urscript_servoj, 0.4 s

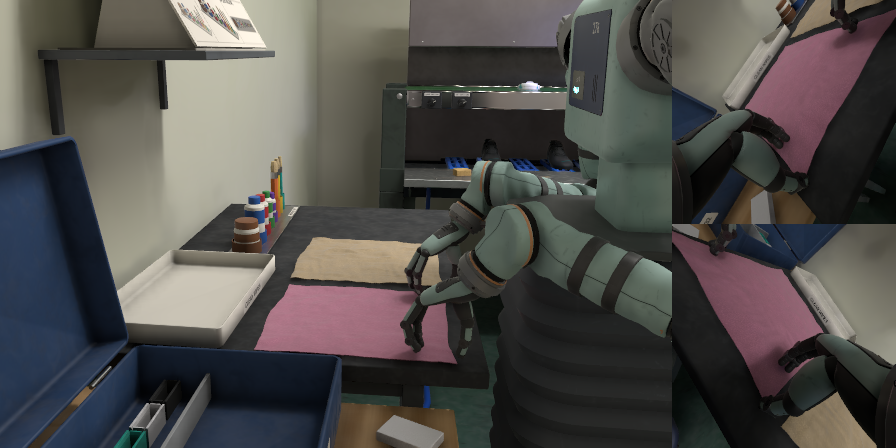R joints -16 13 -37 128 14 -84 42, 265 -88 20, 0 0 -100, 95 30 0, 46, tips 13 10 104, 18 69 105, 4 69 106. L joints -17 23 -31 132 22 -80 40, 266 140 21, 0 0 -100, -95 32 0, 46, tips 13 -10 104, 18 -69 106, 4 -68 105. Torso joints 363. Base. Camera 311 948 413, 12 -96 -26, -99 -12 0
servoj([-0.2850, 0.2240, -0.6515, 2.2383, 0.2365, -1.4709, 0.7284]) # right
rq_move(110) # right
set_thumb([0.013, 0.010, 0.104]) # right
set_index([0.018, 0.069, 0.105]) # right
set_middle([0.004, 0.069, 0.106]) # right
servoj([-0.2952, 0.3953, -0.5475, 2.2951, 0.3917, -1.4035, 0.6924]) # left
rq_move(109) # left
set_thumb([0.013, -0.010, 0.104]) # left
set_index([0.018, -0.069, 0.106]) # left
set_middle([0.004, -0.068, 0.105]) # left
set_torso([0.363])
set_base([0.000, 0.000, 0.0000])

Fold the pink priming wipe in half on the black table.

servoj([-0.2836, 0.2337, -0.6557, 2.2053, 0.2186, -1.4250, 0.7275]) # right
rq_move(111) # right
set_thumb([0.013, 0.011, 0.104]) # right
set_index([0.018, 0.068, 0.105]) # right
set_middle([0.004, 0.068, 0.106]) # right
servoj([-0.2960, 0.4019, -0.5533, 2.2603, 0.3701, -1.3542, 0.6841]) # left
set_thumb([0.013, -0.010, 0.105]) # left
set_base([0.000, 0.000, -0.0003])
